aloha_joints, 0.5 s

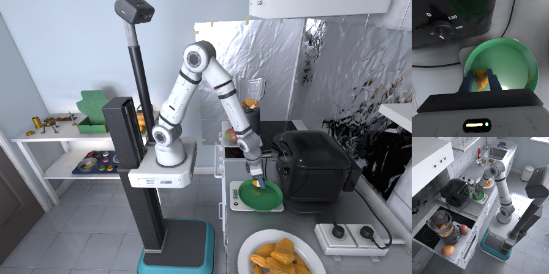R joints 21 24 130 -148 -8 -46, 501 -149 60, 32 -4 -95, -10 -99 1, 33. Torso joints 590. Base. Camera 331 -857 736, -9 85 -52, 100 7 -5
[0.364, 0.427, 2.267, -2.580, -0.148, -0.808, 0.30, 0.590, 0.000, 0.000, 0.000]

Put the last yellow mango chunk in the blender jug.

[0.358, 0.352, 2.268, -2.743, -0.201, -0.641, 0.29, 0.590, 0.000, 0.000, 0.000]
